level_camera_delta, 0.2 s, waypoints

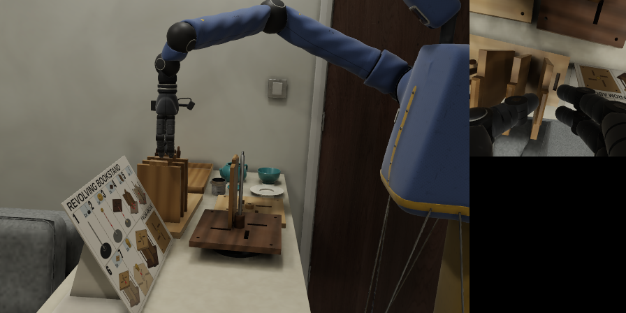R -201 314 1341, 1 100 -5, 4 -5 -100, 21, tips 0 -23 177, 15 21 178, -15 21 178. Base. Camera 581, 1 24 97, 100 -4 0

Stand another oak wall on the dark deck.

R475507505500517501501t500500500i500500500m500500500 B500500500
